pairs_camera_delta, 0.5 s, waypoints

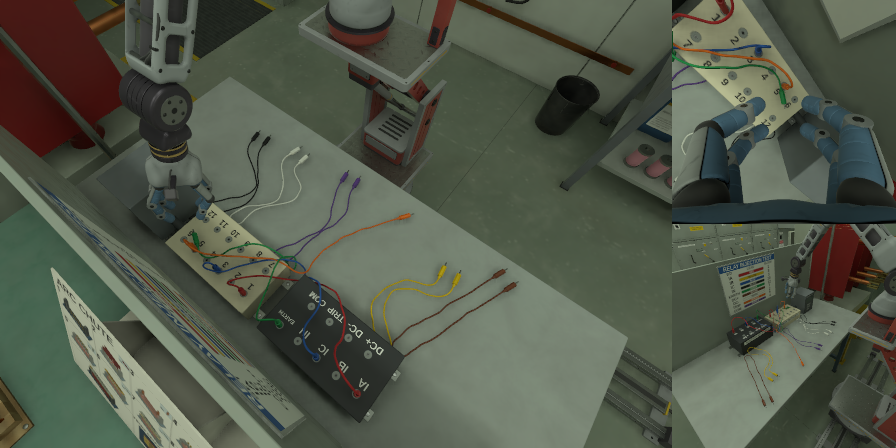R -315 -32 710, -17 63 76, -95 10 -29, 39, tips 18 -28 147, 18 28 146, -18 27 147, -18 -27 147. Base. Camera 830, 1 -45 -89

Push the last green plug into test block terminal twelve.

position x=-9 y=+34 z=+18 rotation rx=+12.9 ry=+2.4 rz=-12.6 thumb thumb_x=+0 thumb_y=+0 thumb_z=+0 index index_x=+0 index_y=+0 index_z=+0 middle middle_x=+0 middle_y=+0 middle_z=+0 ring ring_x=+0 ring_y=+0 ring_z=+0
